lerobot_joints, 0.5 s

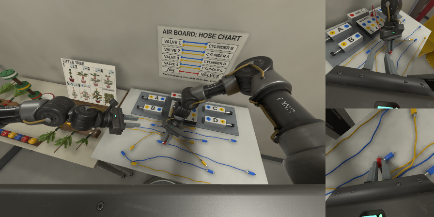R joints 87 11 -126 98 -34 21 36, 372 -19 25, -45 36 -82, 62 78 0, 12. L joints 76 59 -99 138 -25 -18 78, 403 126 178, 27 -75 -60, -94 -34 0, 28. Torso joints 782. Base. Head 0 53. Camera 125 0 650, 61 0 -80, 0 -100 0
{"right_j1.pos": 86.8, "right_j2.pos": 10.8, "right_j3.pos": -126.2, "right_j4.pos": 97.5, "right_j5.pos": -33.8, "right_j6.pos": 21.4, "right_j7.pos": 36.3, "right_grip.pos": 11, "left_j1.pos": 75.8, "left_j2.pos": 59.0, "left_j3.pos": -98.7, "left_j4.pos": 137.9, "left_j5.pos": -24.9, "left_j6.pos": -18.1, "left_j7.pos": 77.7, "left_grip.pos": 25, "t1.pos": 782.1, "forward.pos": 0.0, "left.pos": 0.0, "turn_left.pos": 0.0, "pan.pos": 0.1, "tilt.pos": 52.7}

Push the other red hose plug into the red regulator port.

{"right_j1.pos": 86.6, "right_j2.pos": 10.7, "right_j3.pos": -126.3, "right_j4.pos": 97.1, "right_j5.pos": -33.7, "right_j6.pos": 21.5, "right_j7.pos": 36.1, "right_grip.pos": 24, "left_j1.pos": 75.8, "left_j2.pos": 59.0, "left_j3.pos": -98.7, "left_j4.pos": 137.9, "left_j5.pos": -24.9, "left_j6.pos": -18.1, "left_j7.pos": 77.7, "left_grip.pos": 25, "t1.pos": 782.1, "forward.pos": 0.0, "left.pos": 0.0, "turn_left.pos": 0.0, "pan.pos": 0.1, "tilt.pos": 52.7}
